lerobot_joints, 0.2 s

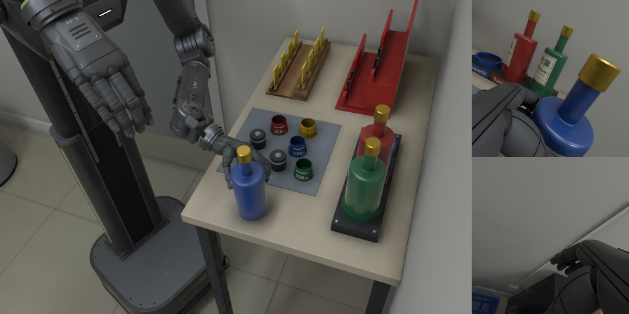R joints 134 41 -115 98 92 -69 55, 565 -176 489, 0 0 -100, 100 0 0, 81, tips 13 -10 103, 18 89 104, 3 90 105, -11 90 102, -24 88 86. L joints 8 16 -47 100 -48 -58 147, 529 54 109, 76 -49 -43, -55 -84 0, 65, tips 9 -2 105, 17 -80 106, 3 -81 105, -11 -79 102, -23 -78 91. Torso joints 923. Base. Camera 984 -358 823, -53 45 -72, 71 69 -9
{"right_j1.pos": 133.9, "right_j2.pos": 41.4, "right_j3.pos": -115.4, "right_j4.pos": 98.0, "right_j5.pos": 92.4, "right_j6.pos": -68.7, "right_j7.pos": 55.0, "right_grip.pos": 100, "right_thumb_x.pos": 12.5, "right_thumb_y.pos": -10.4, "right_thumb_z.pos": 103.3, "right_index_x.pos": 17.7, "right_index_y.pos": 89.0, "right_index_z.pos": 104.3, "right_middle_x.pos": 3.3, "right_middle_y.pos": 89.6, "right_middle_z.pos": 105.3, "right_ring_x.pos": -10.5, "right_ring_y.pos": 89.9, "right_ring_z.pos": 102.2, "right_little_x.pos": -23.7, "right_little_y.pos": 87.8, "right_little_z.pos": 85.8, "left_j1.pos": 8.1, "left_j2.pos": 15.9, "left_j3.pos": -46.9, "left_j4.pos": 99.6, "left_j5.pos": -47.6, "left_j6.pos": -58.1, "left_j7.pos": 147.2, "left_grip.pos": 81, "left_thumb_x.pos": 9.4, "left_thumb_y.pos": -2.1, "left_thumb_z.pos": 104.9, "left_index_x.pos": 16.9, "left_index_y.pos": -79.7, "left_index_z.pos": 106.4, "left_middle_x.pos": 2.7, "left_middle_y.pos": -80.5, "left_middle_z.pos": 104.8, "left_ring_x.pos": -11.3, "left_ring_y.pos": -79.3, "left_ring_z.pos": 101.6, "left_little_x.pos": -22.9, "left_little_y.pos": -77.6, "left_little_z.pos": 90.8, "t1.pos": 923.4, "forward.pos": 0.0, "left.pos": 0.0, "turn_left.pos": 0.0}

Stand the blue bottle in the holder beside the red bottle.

{"right_j1.pos": 134.1, "right_j2.pos": 41.6, "right_j3.pos": -115.3, "right_j4.pos": 98.4, "right_j5.pos": 92.4, "right_j6.pos": -68.9, "right_j7.pos": 55.2, "right_grip.pos": 100, "right_thumb_x.pos": 12.5, "right_thumb_y.pos": -10.3, "right_thumb_z.pos": 103.3, "right_index_x.pos": 17.8, "right_index_y.pos": 89.0, "right_index_z.pos": 104.3, "right_middle_x.pos": 3.3, "right_middle_y.pos": 89.6, "right_middle_z.pos": 105.3, "right_ring_x.pos": -10.6, "right_ring_y.pos": 89.9, "right_ring_z.pos": 102.2, "right_little_x.pos": -23.7, "right_little_y.pos": 87.8, "right_little_z.pos": 85.8, "left_j1.pos": 8.8, "left_j2.pos": 18.6, "left_j3.pos": -44.9, "left_j4.pos": 108.3, "left_j5.pos": -41.8, "left_j6.pos": -62.7, "left_j7.pos": 140.5, "left_grip.pos": 63, "left_thumb_x.pos": 15.6, "left_thumb_y.pos": -45.7, "left_thumb_z.pos": 95.7, "left_index_x.pos": 17.3, "left_index_y.pos": -62.3, "left_index_z.pos": 107.6, "left_middle_x.pos": 3.3, "left_middle_y.pos": -67.5, "left_middle_z.pos": 104.0, "left_ring_x.pos": -10.2, "left_ring_y.pos": -70.3, "left_ring_z.pos": 102.7, "left_little_x.pos": -23.1, "left_little_y.pos": -78.9, "left_little_z.pos": 90.7, "t1.pos": 923.2, "forward.pos": 0.0, "left.pos": 0.0, "turn_left.pos": 0.0}
